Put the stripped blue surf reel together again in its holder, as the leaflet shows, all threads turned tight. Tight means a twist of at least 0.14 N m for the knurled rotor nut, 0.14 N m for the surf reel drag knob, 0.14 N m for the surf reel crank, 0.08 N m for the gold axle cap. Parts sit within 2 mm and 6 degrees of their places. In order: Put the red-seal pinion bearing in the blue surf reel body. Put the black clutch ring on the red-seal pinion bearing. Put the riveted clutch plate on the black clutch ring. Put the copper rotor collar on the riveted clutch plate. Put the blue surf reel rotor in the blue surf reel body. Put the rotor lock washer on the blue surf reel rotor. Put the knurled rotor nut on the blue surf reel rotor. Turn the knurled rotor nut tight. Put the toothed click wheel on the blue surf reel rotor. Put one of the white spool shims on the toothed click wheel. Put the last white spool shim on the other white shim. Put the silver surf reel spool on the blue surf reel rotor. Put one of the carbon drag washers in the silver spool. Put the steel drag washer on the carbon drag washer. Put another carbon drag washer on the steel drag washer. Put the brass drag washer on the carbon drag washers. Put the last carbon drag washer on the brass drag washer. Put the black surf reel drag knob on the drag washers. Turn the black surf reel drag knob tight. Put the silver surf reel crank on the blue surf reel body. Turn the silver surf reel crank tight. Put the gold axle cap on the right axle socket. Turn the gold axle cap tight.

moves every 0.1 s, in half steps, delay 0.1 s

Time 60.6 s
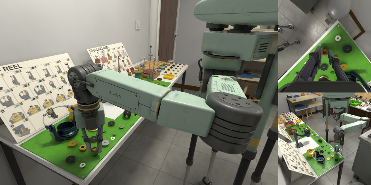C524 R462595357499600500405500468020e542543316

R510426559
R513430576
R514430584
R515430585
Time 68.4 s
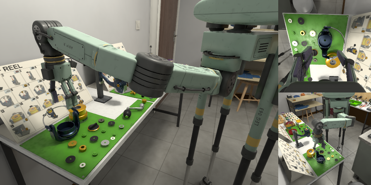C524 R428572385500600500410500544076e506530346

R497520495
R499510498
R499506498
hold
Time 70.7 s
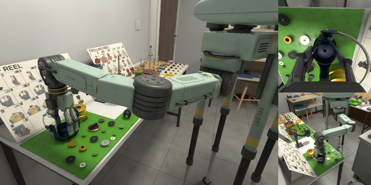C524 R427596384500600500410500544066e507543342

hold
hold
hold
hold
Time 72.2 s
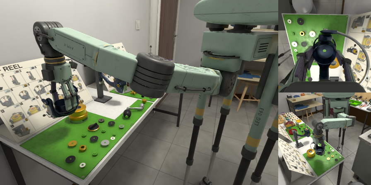C524 R429568387499600500410499544066e507529346

R545420569
R547426573
R548426575
R546426571
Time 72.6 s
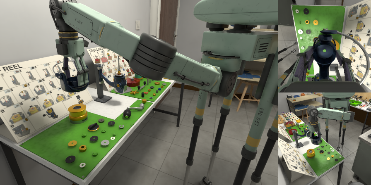C524 R439550402499600500410499544066e507519351

R547426573
R550428576
R551436578
R555446585
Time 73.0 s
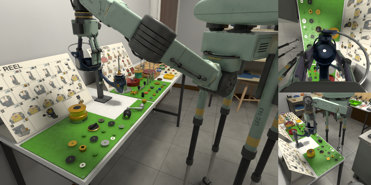C524 R449534418499600500410499544066e507510359

R556462589
R561478593
R562490595
R557496586
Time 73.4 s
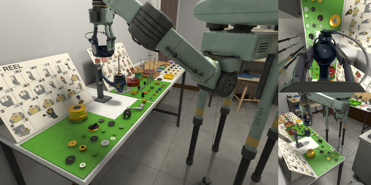C524 R462526437499600500410500544066e507503368

R549500572
R532500551
R517500527
R509500514
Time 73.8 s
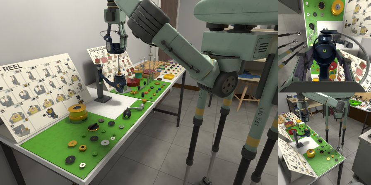C524 R472525452499600499410500544066e506500377

R503500507
hold
hold
hold
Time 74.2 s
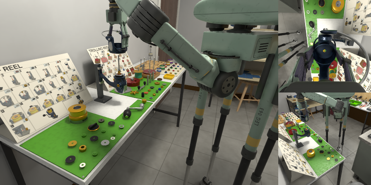C524 R474526454500600500410500544066e506500378

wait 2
R502506499500496500500e493510499
R502514499500492500500e486520498
R500522500e481528498
R501530502e484528494
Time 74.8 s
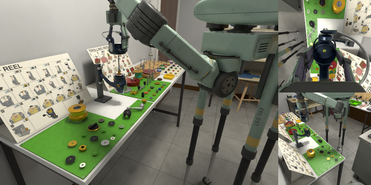C524 R474527454500600500409500541066e504502377

R501552502
R500570500
R499566498
R500558500
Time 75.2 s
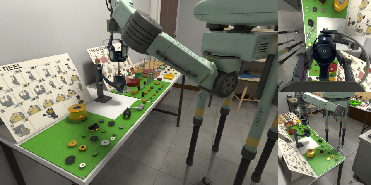C524 R474538455499600500409500541066e501509375

R500546500
R502538499
R500536500
R500534500
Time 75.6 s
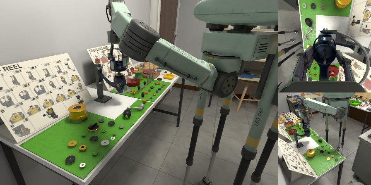C524 R474549454500600500409500541066e499514372

R500530500
R500524500
R500514500
R500504500
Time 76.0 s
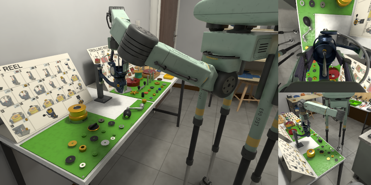C524 R474556454500600500409500541066e498517370

hold
hold
R500504500499500498510
hold
hold
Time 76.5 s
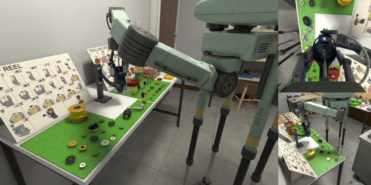C524 R474556454500600500409500541068e498517370

hold
R500494500
R500480500
R500456500
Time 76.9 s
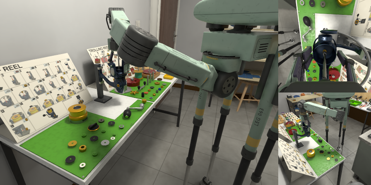C524 R474556454500600500409500541076e498517370

R500430500
R500412500
R502412499
R503430488500498500460
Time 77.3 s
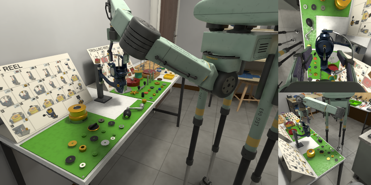C524 R473542454500600500409500541076e500511373

R505460467500494500460
R507482439500492500460
R510496412500488500460
R513514399500486500465
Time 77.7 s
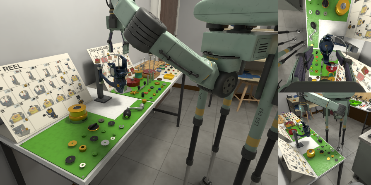C524 R475532447500600500407500537065e504507370

R513538399500484500500
R513566408500484500500
R510588427499484498500
R509600439499484498500
